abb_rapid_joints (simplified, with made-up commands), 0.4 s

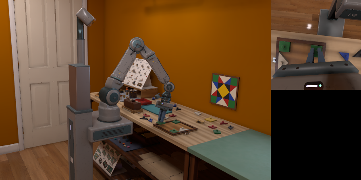R joints -3 26 -38 126 5 45 -49, 338 -204 52, -30 -6 -95, -20 98 1, 12. Torso joints 472. Base. Camera -696 -1499 604, 53 82 -21, 85 -53 2
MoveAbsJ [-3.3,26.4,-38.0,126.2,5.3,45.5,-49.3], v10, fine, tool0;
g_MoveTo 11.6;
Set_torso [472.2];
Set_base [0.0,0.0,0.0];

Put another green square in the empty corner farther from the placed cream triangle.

MoveAbsJ [-3.1,26.8,-37.7,126.3,5.6,44.9,-49.4], v10, fine, tool0;
g_MoveTo 0.0;
Set_base [0.2,0.0,0.0];
